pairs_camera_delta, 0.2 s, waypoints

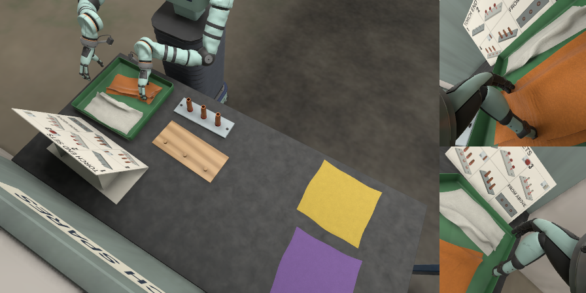R -549 -330 1123, -2 42 91, -51 78 -37, 75, tips 13 -4 104, 18 83 105, 3 83 105. L -357 -263 1231, -3 52 85, 7 -85 52, 80, tips 14 16 100, 18 -78 106, 4 -77 106. Base. Camera 1028, 2 -42 -91

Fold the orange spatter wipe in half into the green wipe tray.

R: position x=+0 y=+0 z=+0 grip=+1 thumb thumb_x=+0 thumb_y=+1 thumb_z=+0 index index_x=+0 index_y=+0 index_z=+0 middle middle_x=+0 middle_y=+0 middle_z=+0 | L: position x=+0 y=+3 z=+1 rotation rx=+0.5 ry=+0.1 rz=+0.0 grip=+1 thumb thumb_x=+2 thumb_y=+16 thumb_z=-8 index index_x=+0 index_y=-8 index_z=-1 middle middle_x=+0 middle_y=-8 middle_z=+0 | base forward=+0 left=+0 turn_left=+0.0
